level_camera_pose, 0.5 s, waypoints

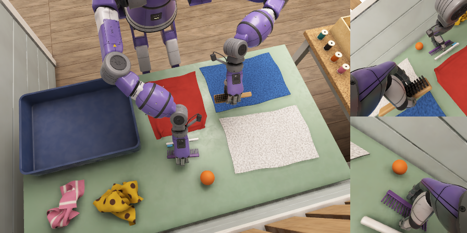R 44 1025 231, 0 100 0, 8 0 -100, 53, tips 15 13 125, 21 80 126, 4 81 125, -13 82 121. L 235 918 461, 0 100 0, -17 0 99, 32, tips 15 -23 124, 21 -70 125, 4 -71 125, -12 -66 121. Base. Camera 1040, 1 93 37, 100 -1 0
R511756308500600500508500400053t500500500i500500500m500500500r500500500 L559730365500600500483500599032t500500500i500500500m500500500r500500500 B500500500

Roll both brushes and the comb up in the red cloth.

R511756308500600500508500400041t500505500i500493500m500493500r500493500 L559730365500600500483500599017t502480495i500511498m500505499r500501500
